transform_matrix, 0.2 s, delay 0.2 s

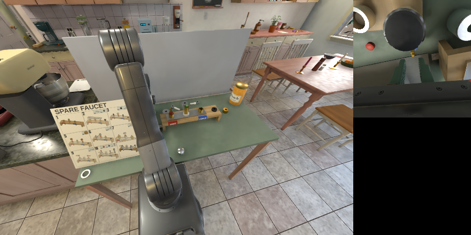R 538 29 95, -20 3 -98, -15 -99 0, 26. Base. Head -14 46. Camera -89 -19 662, 68 -17 -72, -24 -97 0
matrix: 0.967 -0.149 -0.205 0.538 -0.146 -0.989 0.032 0.029 -0.207 -0.001 -0.978 0.095; gripper: 0.026
base: 0.000 0.000 0.000
head: -0.239 0.798

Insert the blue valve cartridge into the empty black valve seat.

matrix: 0.967 -0.154 -0.205 0.538 -0.151 -0.988 0.033 0.027 -0.207 -0.001 -0.978 0.092
